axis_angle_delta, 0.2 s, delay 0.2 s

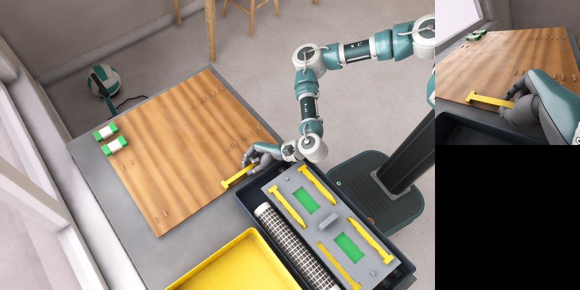R 638 -173 24, 71 10 -70, 14 -99 0, 2, tips 15 35 124, 16 60 125, 7 43 73, -10 40 64, -21 39 58. Base. Camera 919 213 1005, -21 -45 -87, -88 46 -3

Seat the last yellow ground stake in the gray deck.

position: -0.1 0.1 3.1; gripper: 0.0; thumb: 0.1 0.8 -0.2; index: 0.1 -0.8 -0.2; middle: 0.0 0.0 -0.4; ring: 0.0 0.0 -0.3; little: 0.1 0.0 -0.3
base: 0.0 0.0 0.0
